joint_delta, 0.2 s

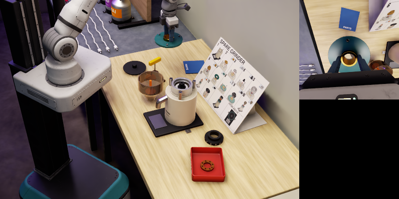R joints -70 37 98 0 44 15, 249 527 218, 0 0 -100, 82 -57 0, 51. Torso joints 574. Base. Camera 1201 -1017 1343, -43 63 -64, 82 57 0

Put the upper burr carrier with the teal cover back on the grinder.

R541449530499521460490 B500500500
